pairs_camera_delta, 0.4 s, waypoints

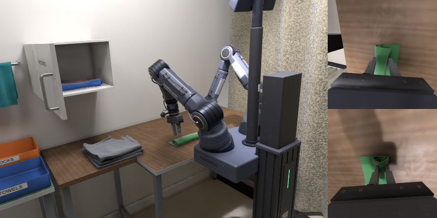R 279 155 1683, -7 90 43, 60 38 -70, 18. L 84 156 1566, 17 98 13, -57 -1 82, 35. Base. Camera 665, -6 -96 -28

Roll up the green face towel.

R: position x=+2 y=+2 z=+0 rotation rx=-0.2 ry=+0.2 rz=-0.3 grip=-3 | L: position x=+15 y=+7 z=-19 rotation rx=+12.7 ry=-3.3 rz=+8.8 | base forward=+0 left=+0 turn_left=+0.0
